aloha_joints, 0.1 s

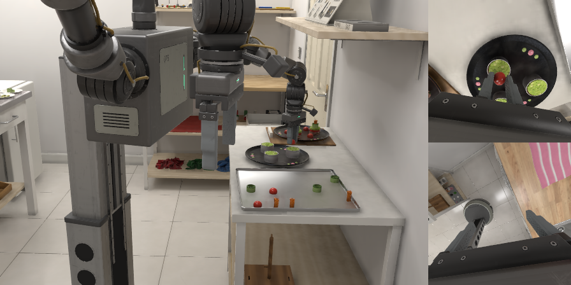R joints -9 131 13 110 -75 38 124, 387 -507 1302, 0 0 -100, 0 -100 0, 110. L joints 87 74 -113 68 -65 9 55, 409 688 958, 0 0 -100, -51 -86 0, 25. Torso joints 869. Base. Camera 541 -1146 1521, -24 92 -30, 97 25 2
[1.518, 1.288, -1.980, 1.180, -1.135, 0.158, 0.965, 0.23, -0.156, 2.286, 0.231, 1.926, -1.305, 0.662, 2.162, 1.00, 0.869, 0.000, 0.000, 0.000]

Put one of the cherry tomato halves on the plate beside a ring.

[1.508, 1.334, -2.006, 1.107, -1.116, 0.200, 0.761, 0.22, -0.159, 2.287, 0.230, 1.923, -1.304, 0.662, 2.160, 1.00, 0.869, 0.000, 0.000, 0.000]
